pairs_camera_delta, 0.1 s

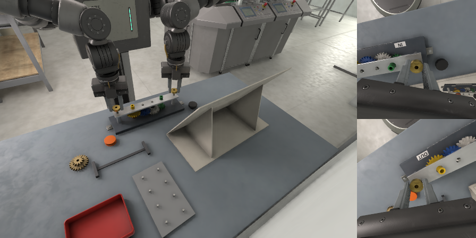R -237 -45 662, -7 70 71, 96 -14 23, 29. L -19 -129 762, -6 70 71, 99 -4 13, 27. Base. Camera 1401, 6 -70 -71

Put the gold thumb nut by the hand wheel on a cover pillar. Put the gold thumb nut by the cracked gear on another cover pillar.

R: position x=+0 y=+5 z=+5 grip=-11 | L: position x=+0 y=+5 z=+5 grip=-9 | base forward=+0 left=+0 turn_left=+0.0
